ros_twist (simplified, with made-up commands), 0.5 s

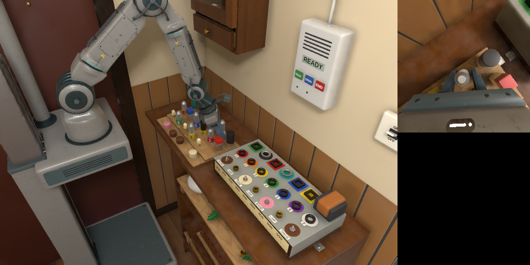R 544 -124 29, 36 -20 -91, -49 -87 0, 38. Base. Camera 39 -954 776, 34 72 -61, 88 -46 -5

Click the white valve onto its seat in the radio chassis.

twist: {linear: {x: 0.000, y: 0.000, z: -0.001}, angular: {x: -0.01, y: 0.01, z: 0.01}}
gripper: {position: 0.000}
cmd_vel: {linear: {x: 0.000, y: 0.000}, angular: {z: 0.000}}
